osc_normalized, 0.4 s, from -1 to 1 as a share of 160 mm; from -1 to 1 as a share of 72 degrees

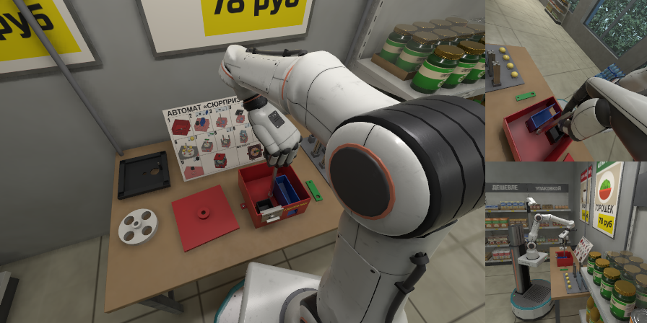R 446 147 231, 1 0 -100, -50 -86 -1, 0, tips 21 53 176, 23 81 177, 9 63 97, -14 58 86, -30 57 78. Base. Camera 17 172 722, 63 12 -77, 19 -98 0

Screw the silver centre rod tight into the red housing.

[0.009, 0.006, 0.001, 0.004, 0.007, -0.657, 1.00, 0.000, -0.010, 0.005, 0.000, 0.000, 0.000, 0.001, 0.002, -0.023, 0.001, 0.005, -0.024, -0.003, 0.008, -0.020, 0.000, 0.000, 0.000]
